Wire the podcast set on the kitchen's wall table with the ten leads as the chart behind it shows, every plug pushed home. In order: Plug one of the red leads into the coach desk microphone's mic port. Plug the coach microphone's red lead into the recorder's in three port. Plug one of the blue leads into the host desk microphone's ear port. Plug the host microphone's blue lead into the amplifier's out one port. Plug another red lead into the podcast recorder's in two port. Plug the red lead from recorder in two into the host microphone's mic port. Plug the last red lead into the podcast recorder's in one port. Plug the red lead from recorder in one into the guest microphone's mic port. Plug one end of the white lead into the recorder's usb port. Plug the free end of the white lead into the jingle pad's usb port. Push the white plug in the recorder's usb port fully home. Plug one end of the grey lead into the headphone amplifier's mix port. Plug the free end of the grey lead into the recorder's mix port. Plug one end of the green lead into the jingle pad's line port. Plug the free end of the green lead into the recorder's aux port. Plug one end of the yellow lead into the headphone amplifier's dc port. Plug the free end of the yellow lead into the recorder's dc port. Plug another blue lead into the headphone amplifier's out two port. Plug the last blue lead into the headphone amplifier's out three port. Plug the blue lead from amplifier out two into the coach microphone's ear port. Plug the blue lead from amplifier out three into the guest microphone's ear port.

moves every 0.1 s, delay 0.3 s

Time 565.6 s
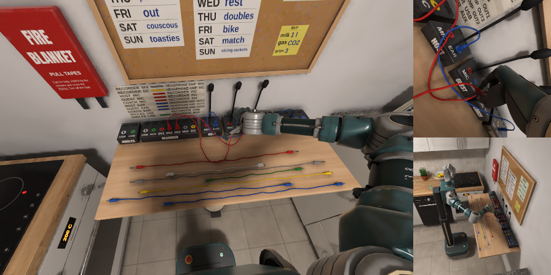C551 R543632376534590528461486591002t514535624i516559625m507545565r490542558l479541553e601560297 E493552

Rt502504499r500499502
Rm500500502l501500502
hold
hold
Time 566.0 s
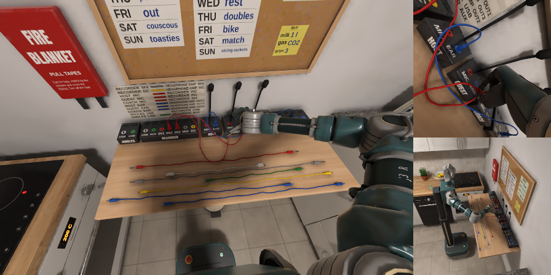C551 R543634378533590529461485591002t514535624i516560625m507545564r490543557l478541552e599561298 E493552

R500503498501500499500m500499501r500500501
R501508497m500499502l500499501
R501510497
R501509498r500499501
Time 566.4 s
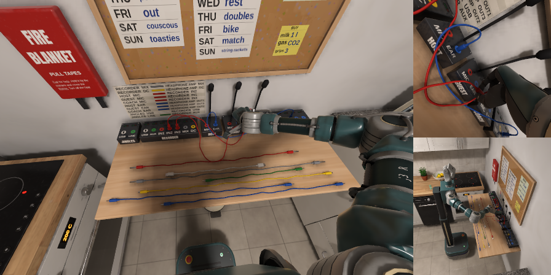C551 R543634378533590529461485591002t515535624i516560625m507545566r490542559l479541553e599561298 E493552

R500507499501501500500
R499506498501501498500e497501503
R497505498503501493500t500503500i500497499
R496505498505502488500t501502500m499500501r500500501l501500501
